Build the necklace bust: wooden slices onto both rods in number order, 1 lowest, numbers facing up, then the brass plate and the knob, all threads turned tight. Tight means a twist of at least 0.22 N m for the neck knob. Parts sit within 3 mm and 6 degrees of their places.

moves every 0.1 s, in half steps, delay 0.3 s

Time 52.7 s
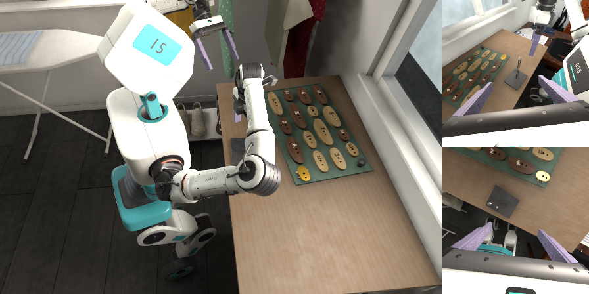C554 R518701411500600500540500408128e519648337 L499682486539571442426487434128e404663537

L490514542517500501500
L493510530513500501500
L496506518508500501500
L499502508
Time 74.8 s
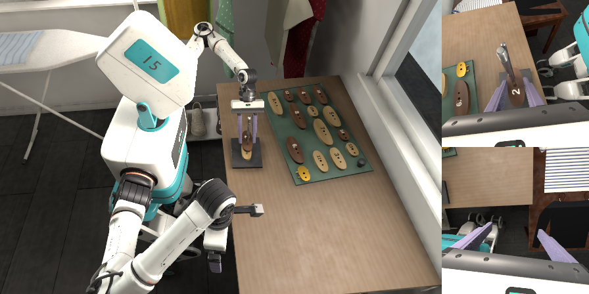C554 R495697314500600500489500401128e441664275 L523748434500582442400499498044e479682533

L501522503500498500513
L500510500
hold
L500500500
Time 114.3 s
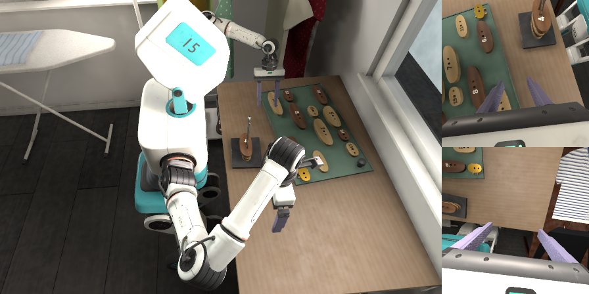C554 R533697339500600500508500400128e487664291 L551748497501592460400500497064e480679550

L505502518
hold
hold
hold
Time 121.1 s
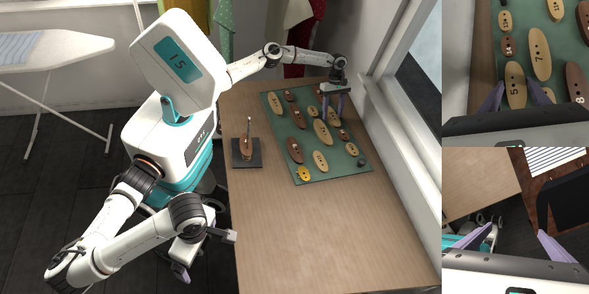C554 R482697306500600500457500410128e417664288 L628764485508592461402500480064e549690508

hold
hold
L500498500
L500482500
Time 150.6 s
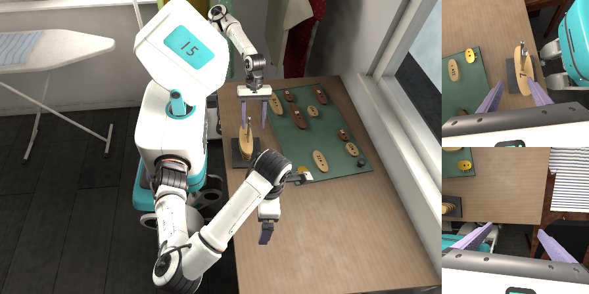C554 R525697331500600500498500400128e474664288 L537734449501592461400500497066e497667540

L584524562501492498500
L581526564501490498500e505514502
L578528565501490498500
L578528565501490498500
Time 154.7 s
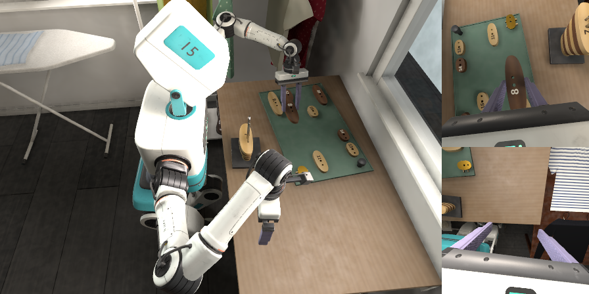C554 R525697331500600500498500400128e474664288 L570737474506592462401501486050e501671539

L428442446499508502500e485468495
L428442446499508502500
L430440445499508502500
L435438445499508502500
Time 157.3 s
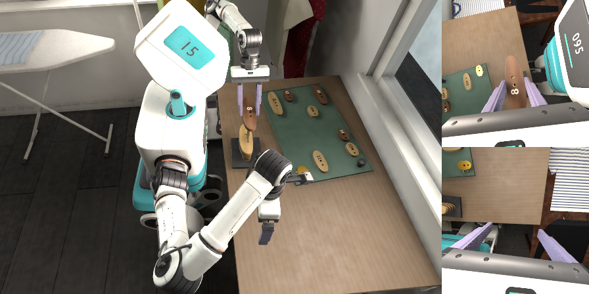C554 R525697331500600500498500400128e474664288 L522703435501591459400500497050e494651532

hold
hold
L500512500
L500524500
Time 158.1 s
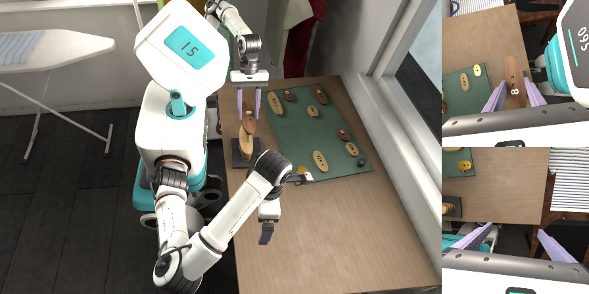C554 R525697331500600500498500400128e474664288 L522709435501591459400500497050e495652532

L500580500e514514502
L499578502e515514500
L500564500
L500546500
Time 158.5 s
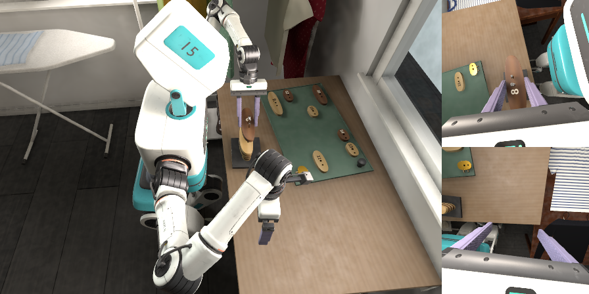C554 R525697331500600500498500400128e474664288 L522724435501591459400500497050e497656533

L500530500
L499520502500500500513
hold
L502502501
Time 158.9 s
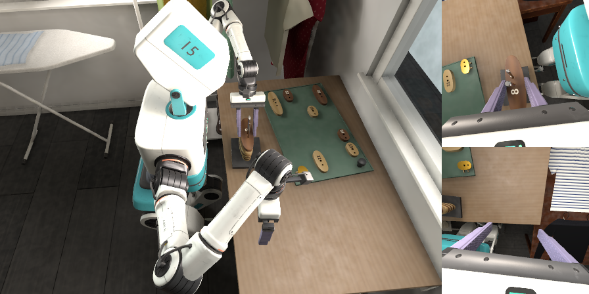C554 R525697331500600500498500400128e474664288 L522734435501591459400500497050e500659533

hold
hold
hold
hold
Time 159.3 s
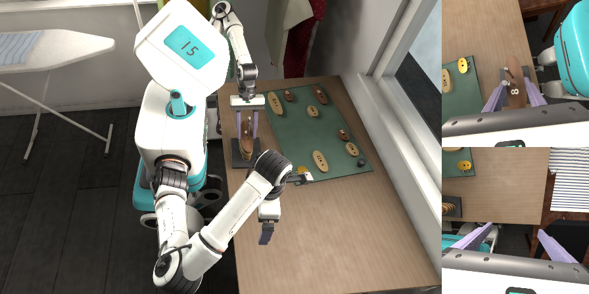C554 R525697331500600500498500400128e474664288 L522736435501591458400500497056e501659533

hold
L498486510
L498472523
L502470549
L507478573502500501500
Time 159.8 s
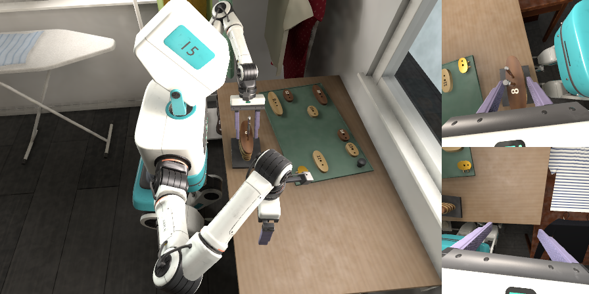C554 R525697331500600500498500400128e474664288 L522735436501591459400500497063e500659534

L520488588508496501500e448536543
L537496593514494502500e464524526
L553504592519494502500e485516513
L560512592522492501500e496508505
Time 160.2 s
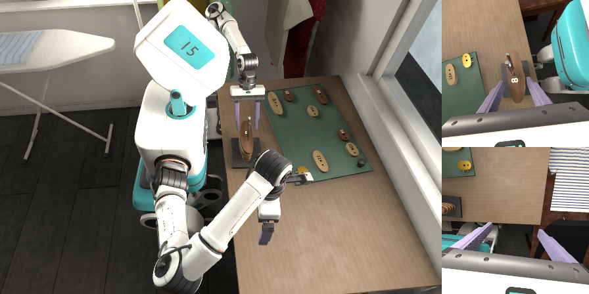C554 R525697331500600500498500400128e474664288 L523730447501591459400500497063e489667544

L562520591522492501500e502504501
L563524589522492501497
L561530589521492503500e515514500
L559534588521492503500
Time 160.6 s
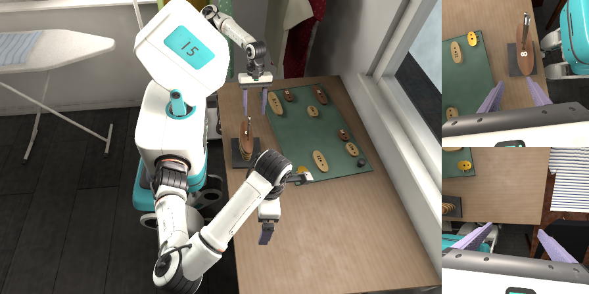C554 R525697331500600500498500400128e474664288 L536732469502596472400500491063e487670546

L558540587519492502500
L557544584520494500500
L556550582520494500500
L553554578519492502500e528516491
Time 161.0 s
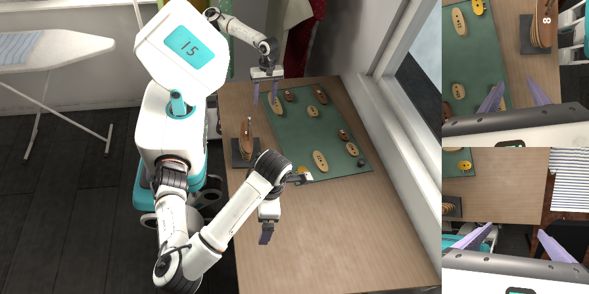C554 R525697331500600500498500400128e474664288 L547738486501599484401499486060e490673546

L545560566514494502500e527528494
L535560553509498500497
L524550535505498498497
L513536521
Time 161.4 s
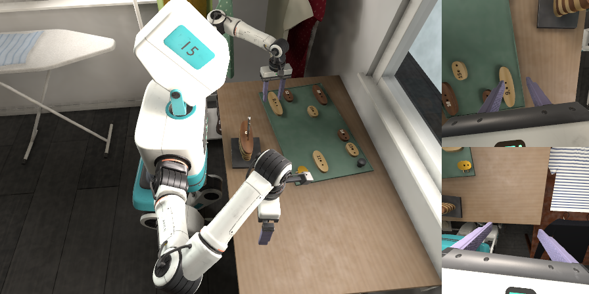C554 R525697331500600500498500400128e474664288 L559750505499600498402499480060e495677544

L507520510
hold
hold
hold
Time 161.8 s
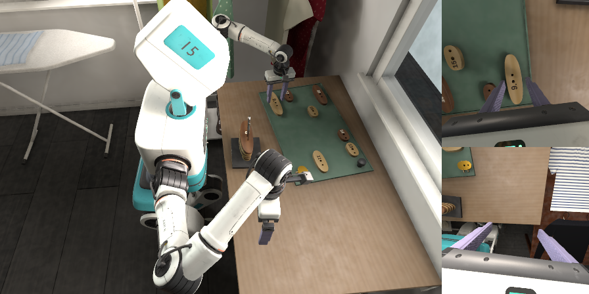C554 R525697331500600500498500400128e474664288 L563758510500600500402500479057e497680544

hold
L502510501500502500500
L502518501
L503522499
L503522499
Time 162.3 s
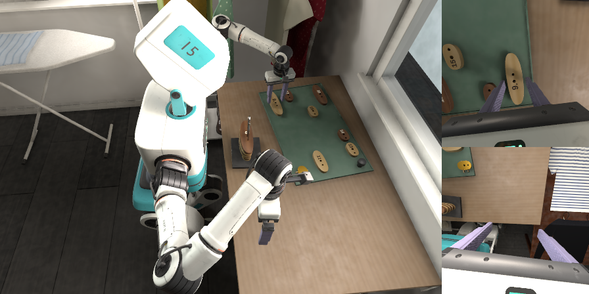C554 R525697331500600500498500400128e474664288 L563759510500600500402500480057e497680544

L500520500
L499516502
L499508502
L500502500
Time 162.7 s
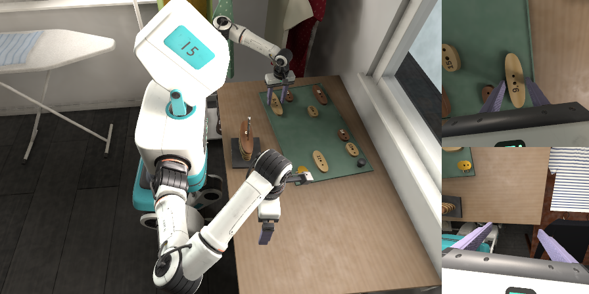C554 R525697331500600500498500400128e474664288 L563764510500600500402500480057e498681544

hold
L500500500500500500477
hold
hold
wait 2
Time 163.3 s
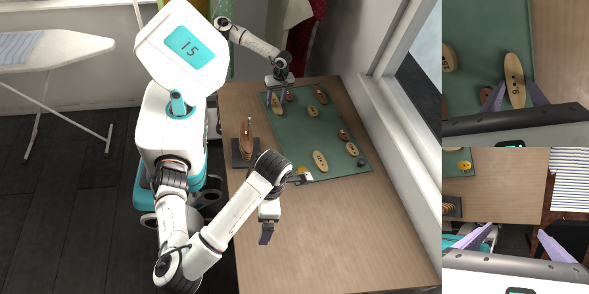C554 R525697331500600500498500400128e474664288 L563765510500600500402500480057e498682544

hold
L500490500
L500472500
L497450492
L492428479500502500500
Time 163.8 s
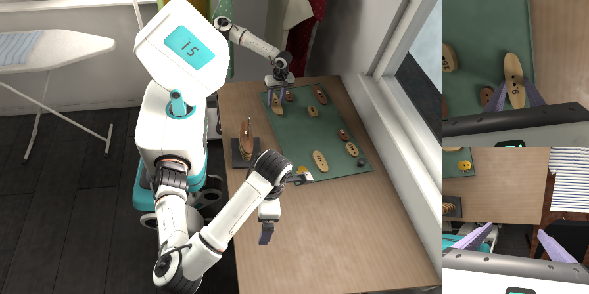C554 R525697331500600500498500400128e474664288 L563765510500600500402500480047e498681544

L483422460500504500500e499468493
L472430435500506500500e506466487
L464440418502506501500e512468483
L464444414499506502500e516466479
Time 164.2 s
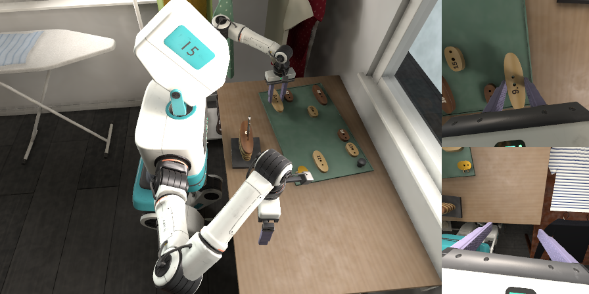C554 R525697331500600500498500400128e474664288 L561751506501600500402501482047e496677544

L464444414499506502500
L462444413499506502500
L462444413499506502500
L462444413497508501500
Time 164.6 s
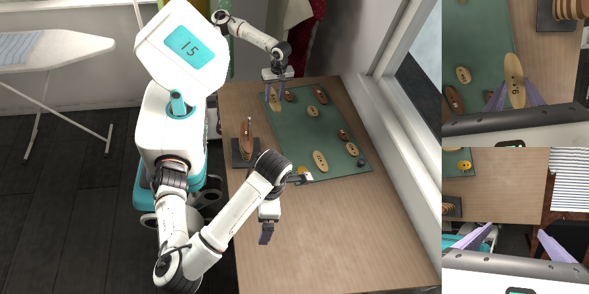C554 R525697331500600500498500400128e474664288 L554738487501600501401501486047e499669539

L464446414498508499500e520452456
L464444414500506500500e518448449
L464442414499506502500e520452445
L466442415499506502500e516454444
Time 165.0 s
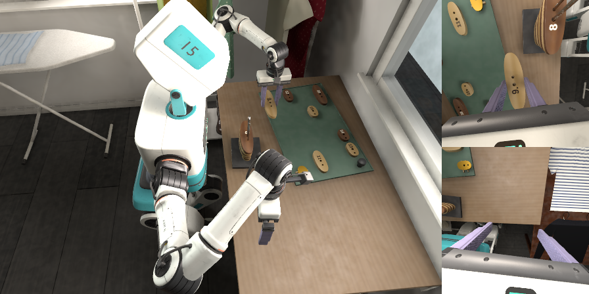C554 R525697331500600500498500400128e474664288 L546727471500600500400500491047e504660531

L467440422497506501500e512456444
L472438431
L479446445498502499500
L486460463500502500500
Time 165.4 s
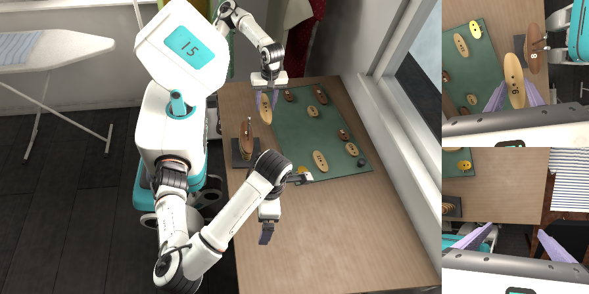C554 R525697331500600500498500400128e474664288 L539715452500600501400500495047e508650519

L494474480
L497488492
hold
hold
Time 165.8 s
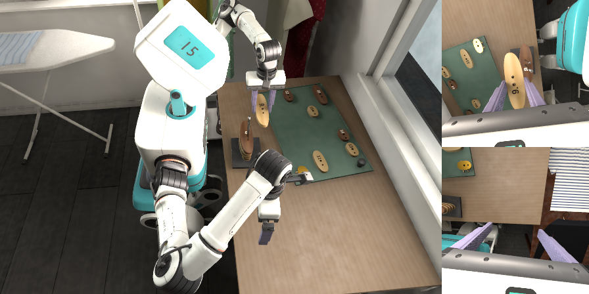C554 R525697331500600500498500400128e474664288 L535704442500600500400500497047e508644511

hold
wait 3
L487500494
L473498488
L460498482498500499500
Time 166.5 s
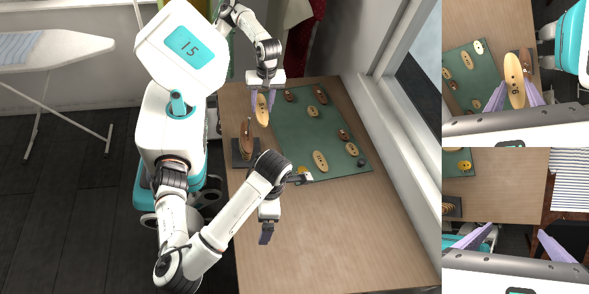C554 R525697331500600500498500400128e474664288 L534703441500600500400500497047e508644511

L452498481497500501500
L459500484497500501500e487488499
L473504488e489490500
L485510493
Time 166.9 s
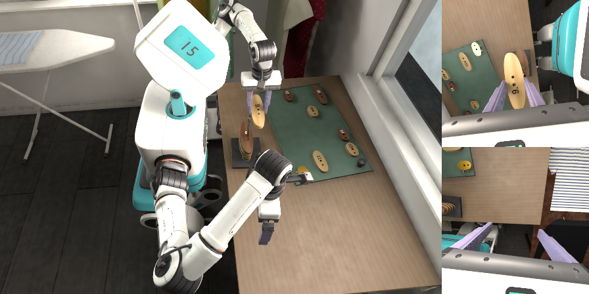C554 R525697331500600500498500400128e474664288 L526703438501600499400501497047e507642511

L495514498
L500514500
L500514500
hold
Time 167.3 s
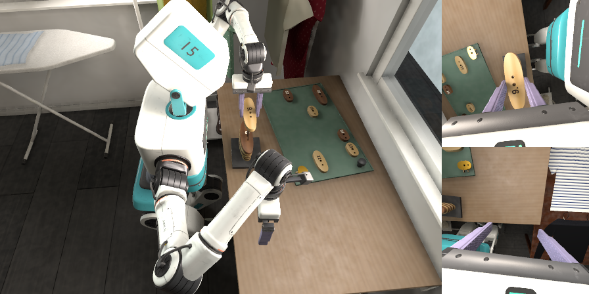C554 R525697331500600500498500400128e474664288 L522705436500600499400500497047e506641510

hold
hold
L502512501
L500526500
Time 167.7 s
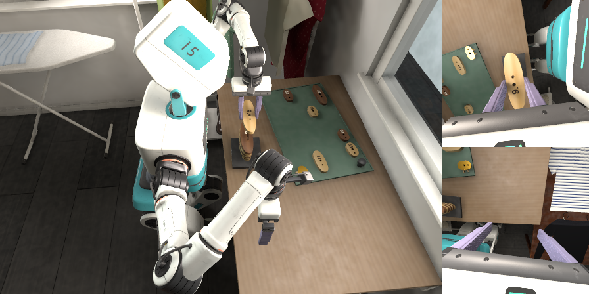C554 R525697331500600500498500400128e474664288 L522707436500600499400500497047e506642510

L500540500
L500552500
L500570500e516516503
L500582500e520518500
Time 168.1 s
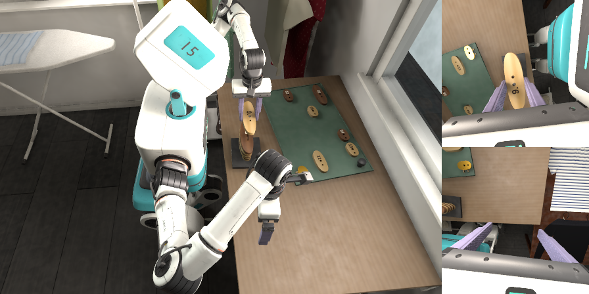C554 R525697331500600500498500400128e474664288 L523711436500600499400500497047e508643511

L500576500e521520498
L500562500e516516498
L500540500
L500524500498500499513
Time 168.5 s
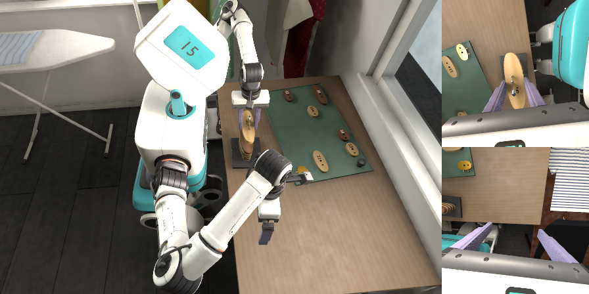C554 R525697331500600500498500400128e474664288 L523728436500600499400500497047e512647510

L500512500
L499504502500500500500
hold
hold
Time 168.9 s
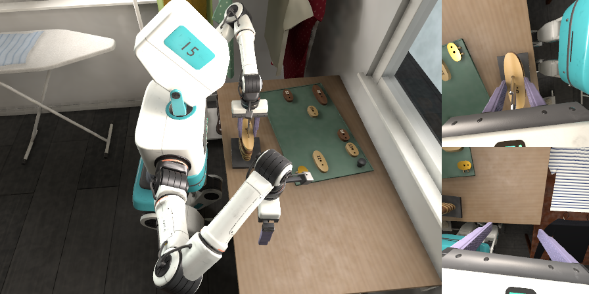C554 R525697331500600500498500400128e474664288 L523734436500600498400500497047e514649510

hold
hold
hold
L500486509
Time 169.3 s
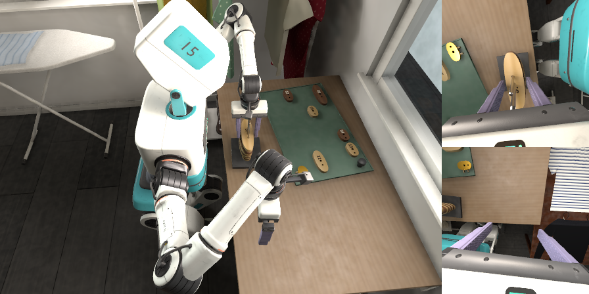C554 R525697331500600500498500400128e474664288 L522735436500600498400500497060e514649510

L500472524
L501470553
L501476577
L504486594500494500500e447528584
L509496603502488501500e441536583
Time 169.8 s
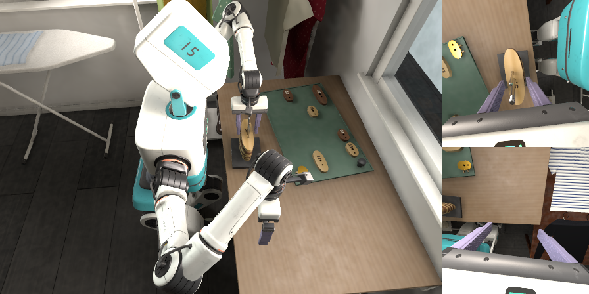C554 R525697331500600500498500400128e474664288 L523730444500600498400500497060e510650517

L512508606502486501500e441550579
L516516606502486501497e441558572
L516522606502486501500
L515526603504486500495
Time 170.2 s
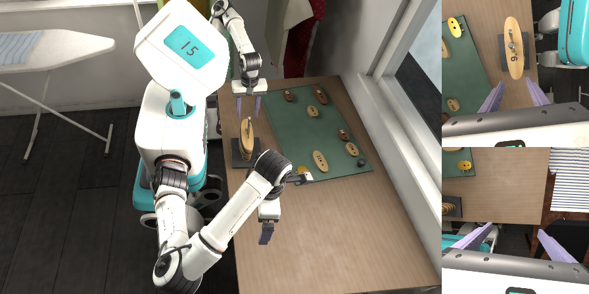C554 R525697331500600500498500400128e474664288 L525729466500600497401500489060e497659536

L513528593504488500500
L512526580504490500500
L511520560503492499500
L507514538
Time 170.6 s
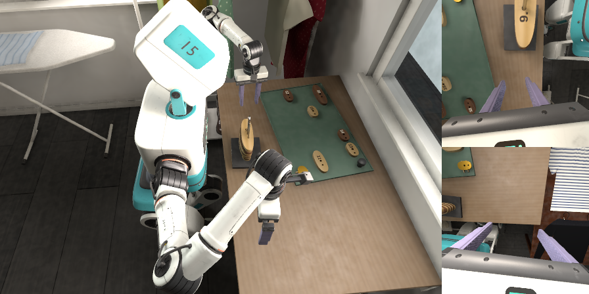C554 R525697331500600500498500400128e474664288 L527734485500600498402500480055e484674548

L503506519502498501500
L501502507
hold
hold
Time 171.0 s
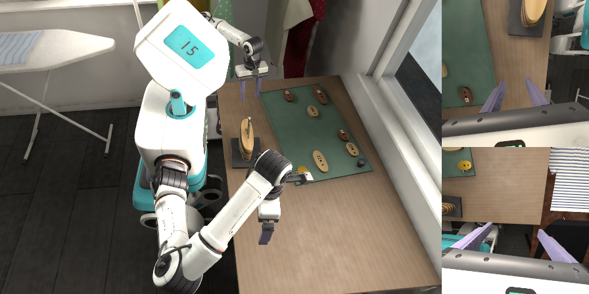C554 R525697331500600500498500400128e474664288 L529737494500600498403500476055e479680551

B500500499
B500500492
B500500479
L501500498 B500500465
R499500497 B500500452
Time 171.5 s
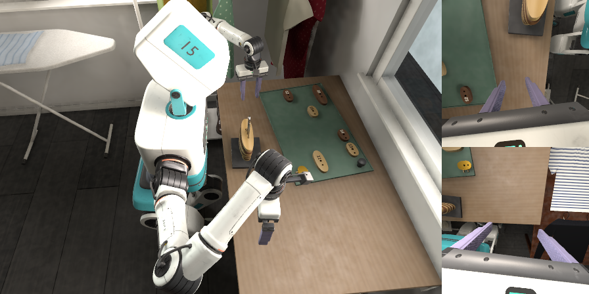C554 R524697331500600500498500400128e473664287 L529737494500600499403500477055e481680551

L501500498 B500500441
R498500499 B500500433
R498500499 L501500498 B500500429
B500500427
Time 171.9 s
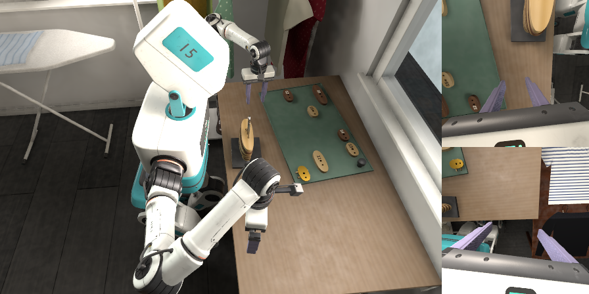C554 R511697320500600500483500401128e455664285 L539737481500600499400500491055e499680545

B500500429
B500500434
B500500442
B500500452
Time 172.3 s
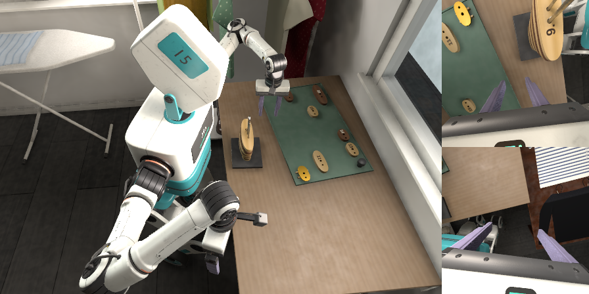C554 R491697310500600500465500406128e425664286 L550737462500600499401500510055e525679530

B500500464
R502500501 L499500502 B500500478
hold
R504500502 L501500503
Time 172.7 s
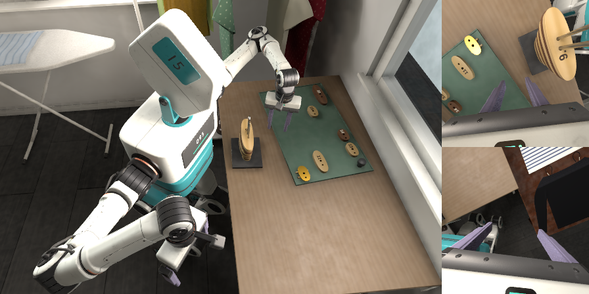C554 R473697304500600500450500413128e406664291 L556737444499600499404500526055e541679517

R502500501
hold
hold
R500500500 L516502509500498500500
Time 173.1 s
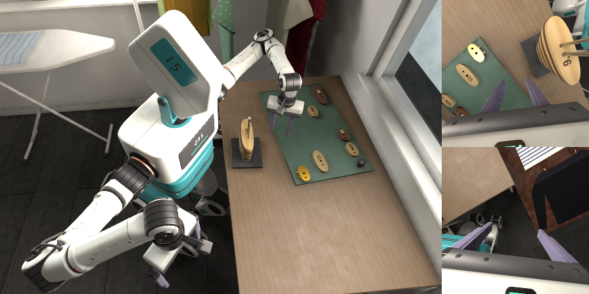C554 R470697303500600500448500415128e405664291 L556737442499600499404500529055e542680516

L537504521500494500500
L557508534500492500500
L574510544500488500500
L587512550500486500500
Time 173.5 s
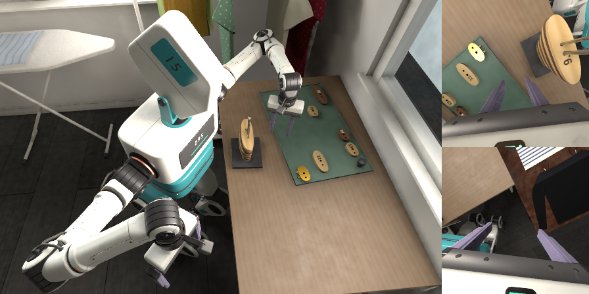C554 R470697303500600500448500415128e405664291 L560738444499600499404500527055e542681517

L594512555503486499500
L594512559503486499500
L592512563501486498500
L585512569501484498500
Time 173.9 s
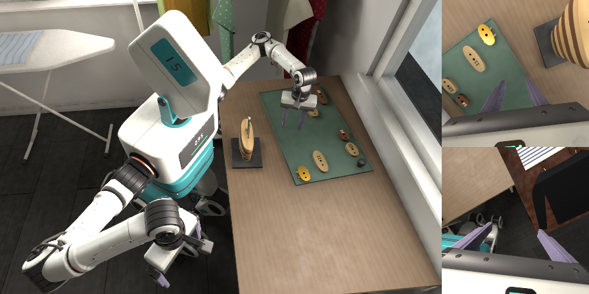C554 R470697303500600500448500415128e405664291 L578740455499600499402499518055e541685519

L580512575502484496500e500500500
L573512583502484496500e497498503
L565512590501484498500
L556512595501484498500
